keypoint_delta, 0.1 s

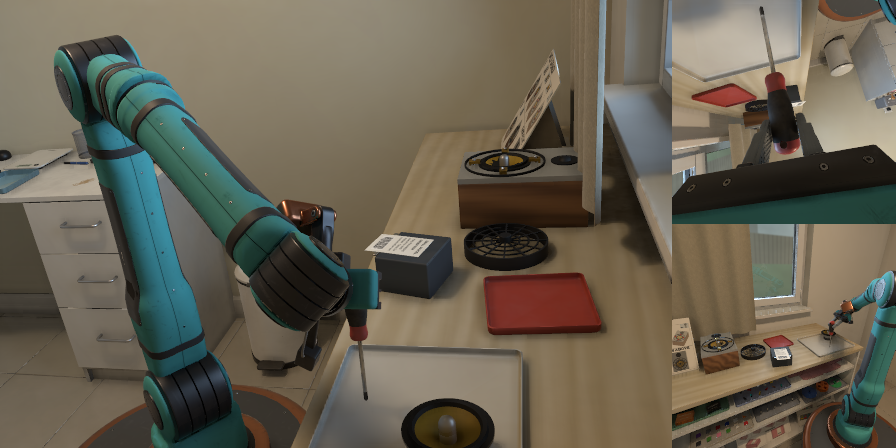R -35 454 807, 22 55 81, -97 1 26, 33. Camera 641, -5 39 92, 99 13 0

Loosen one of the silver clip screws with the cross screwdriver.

R498528488498463522507462519
